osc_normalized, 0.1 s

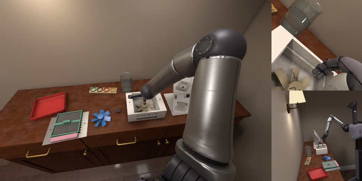R 453 -337 953, 0 0 -100, 75 -66 0, 49, tips 13 8 105, 20 70 105, 6 70 105, -8 34 55. Base. Head -33 46. Camera 118 -47 1486, 58 -38 -72, -55 -83 0

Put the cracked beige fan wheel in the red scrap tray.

[0.001, -0.001, -0.019, 0.000, 0.000, 0.000, -0.23, 0.000, 0.000, 0.000, 0.000, 0.000, 0.000, 0.000, 0.000, 0.000, 0.000, 0.000, 0.000, 0.000, 0.000, 0.000, 0.000, 0.000]
